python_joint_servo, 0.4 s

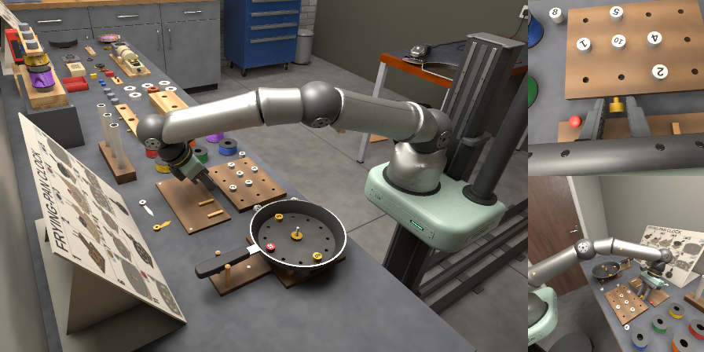R joints 7 68 -35 47 15 102 147, 577 -244 19, -57 -1 -82, -1 100 0, 26. Torso joints 451. Camera 915 482 600, -48 -67 -57, -84 54 6
arm.servo_j([0.120, 1.178, -0.618, 0.828, 0.261, 1.783, 2.565])
arm.gripper.move(0.026)
torso.move(0.451)

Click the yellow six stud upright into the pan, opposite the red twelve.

arm.servo_j([0.119, 1.179, -0.617, 0.832, 0.261, 1.778, 2.565])
arm.gripper.move(0.023)
